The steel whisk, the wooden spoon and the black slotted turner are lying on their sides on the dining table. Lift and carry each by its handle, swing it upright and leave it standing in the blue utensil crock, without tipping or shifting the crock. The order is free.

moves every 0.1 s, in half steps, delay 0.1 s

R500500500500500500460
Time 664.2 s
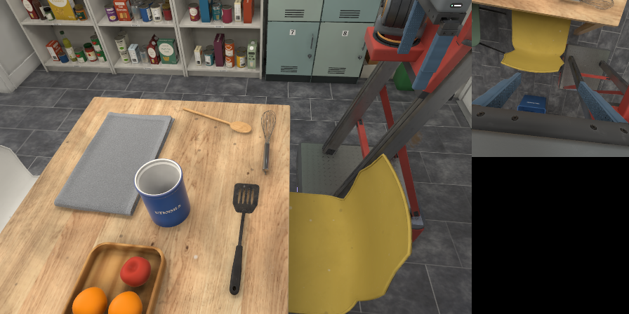C547 R593596400499600499513501599128e631503496

R486508492500494500460
R466522479500486500460
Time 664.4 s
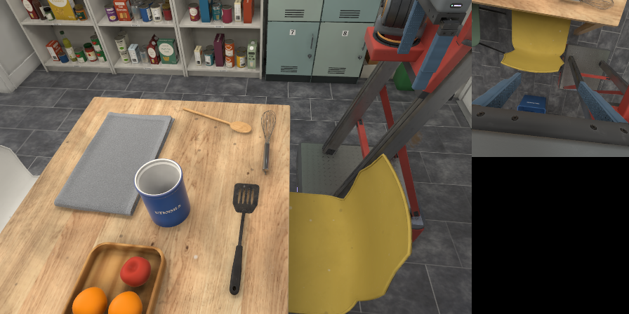C547 R592596399499600499511501599128e631503495

R445536467500476500500
R430546458499470502460
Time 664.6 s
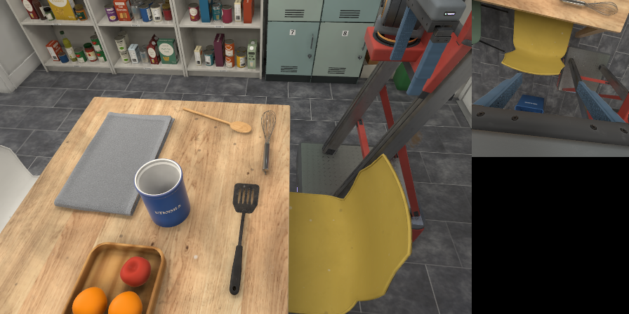C547 R586600395500600500503500600101e628504489

R421552452496466502460
R420554451496466502461
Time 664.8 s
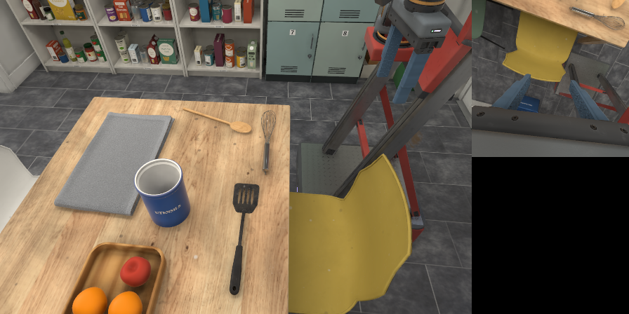C547 R578606390499600499490501599065e623506482

R420552451499466502500
R420554451498464503500
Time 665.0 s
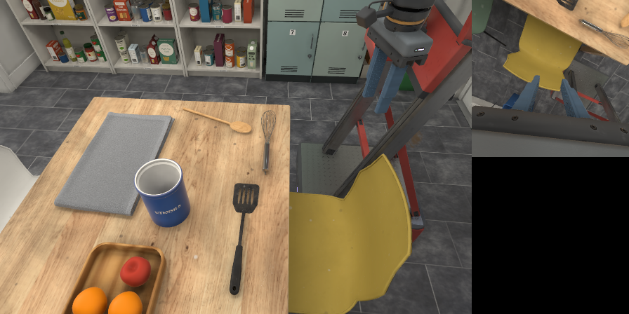C547 R569611384499600498477501597048e618509474

R420556454496464502500
R420554454496466502500
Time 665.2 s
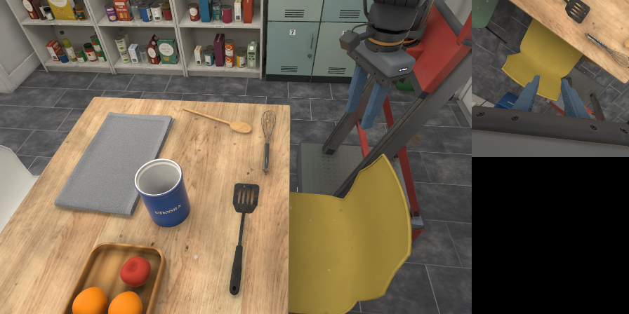C547 R560617379499600497464502593048e612513467

R419556453498466503500
R420556454495464504500
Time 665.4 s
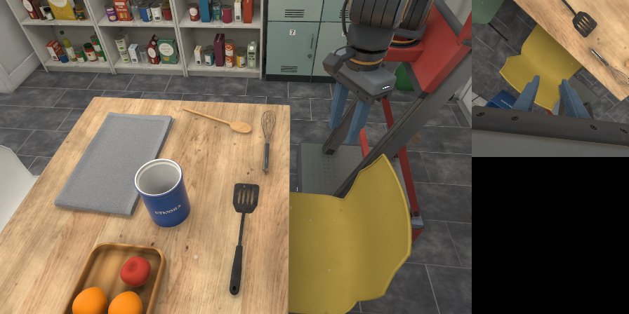C547 R551624374499600497452502588048e606518460

R419556456495464504500
R421556457495466504500
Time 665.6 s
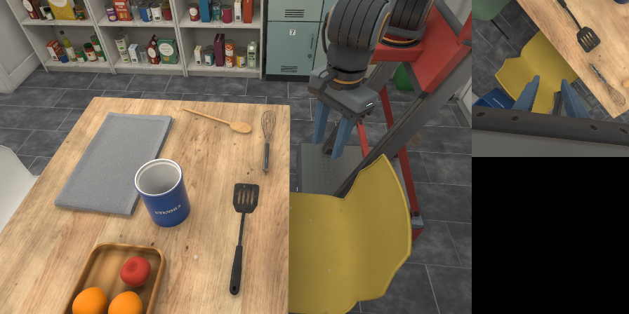C547 R543630369498600495440503580048e600523454

R420558454495466504500
R422558455495464504500
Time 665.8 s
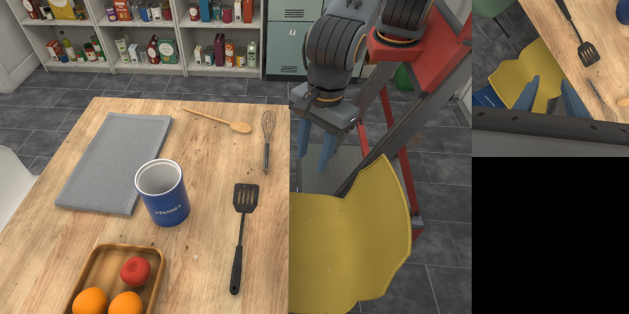C547 R534636364498600494430503572048e594530449

R421560457495464504500
R424562456495464504500
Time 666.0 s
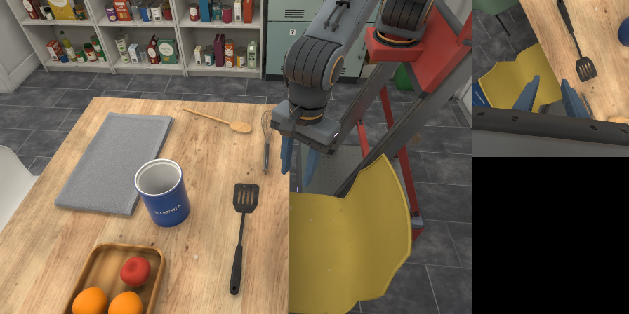C547 R526643359498600492421503561048e587538444

R424564456495464504500
R424564459494466506500
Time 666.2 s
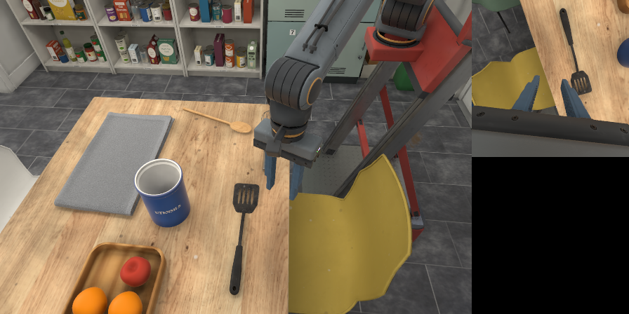C547 R517650354498600491413503549048e581547439

R426566460492466505500
R428568461492464505500
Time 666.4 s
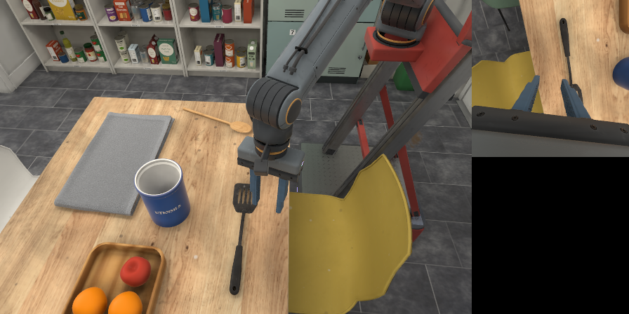C547 R509657350498599489407503538048e576557435

R434576462491466506500
R442580465493470508500
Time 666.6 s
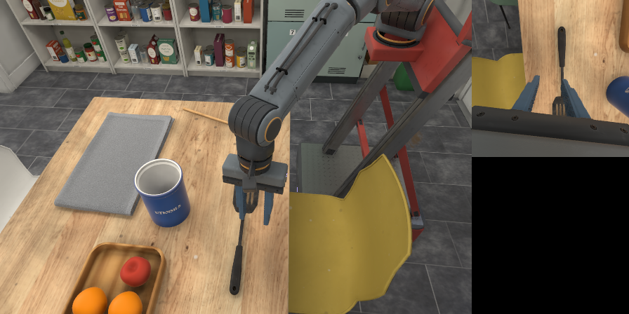C547 R502665346498599486403502525048e571569433

R455574473494478506500
R476562481495488504500
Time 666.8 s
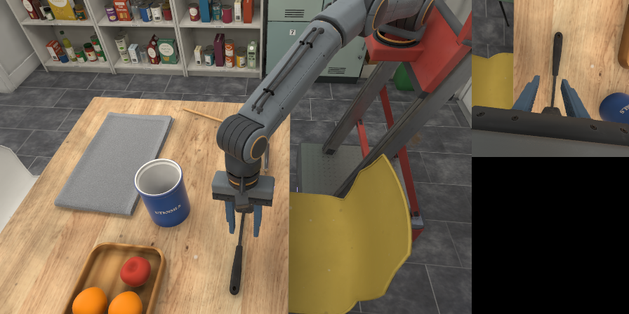C547 R497674343498599485401500516048e567580430

R490538489496496502500
hold
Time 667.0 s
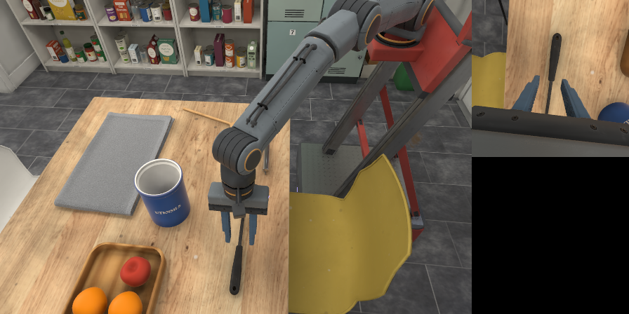C547 R495679342498599483401500514048e566585430

hold
hold
